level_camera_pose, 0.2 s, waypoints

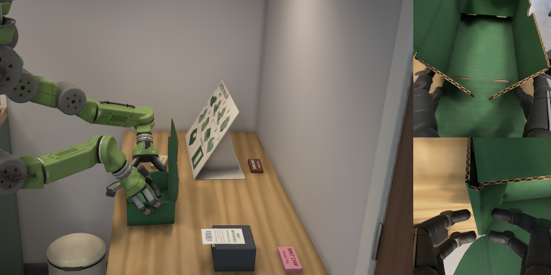R -121 792 1415, 60 78 18, -17 -10 98, 28, tips 18 -23 131, 18 21 130, -18 16 129, -18 -17 129. L -172 834 1630, 13 71 -69, -98 -2 -20, 126, tips 19 83 143, 18 -80 144, -18 -72 145, -18 65 147. Base. Camera 861, 2 37 93, 100 -4 0
R470698604560578518483490598028t500500500i500500500m500500500r500500500 L457708658513571431402498480126t500500500i500500500m500500500r500500500 B500500500

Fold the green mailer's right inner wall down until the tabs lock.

R470702604559579514483495598029t501502499i500502499m500504501r500497501 L456710657514571431402500480126t500497501i500504502m500500501r500488502
